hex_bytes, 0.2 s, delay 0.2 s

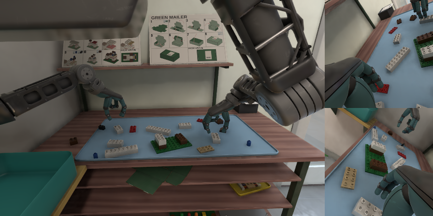R 229 343 650, 0 100 0, -99 0 12, 49, tips 15 15 124, 24 79 125, 7 78 125, -10 40 66. L -215 272 676, 0 100 0, -70 0 -72, 43, tips 15 -18 124, 24 -76 126, 6 -76 125, -10 -40 66. Base. Camera 399, -1 34 94, 100 3 0

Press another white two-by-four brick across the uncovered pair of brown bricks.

80480788D8008008007E08008008008008008008008008008008008008008008008008008008C8800800800800800800800800800800800800800800800
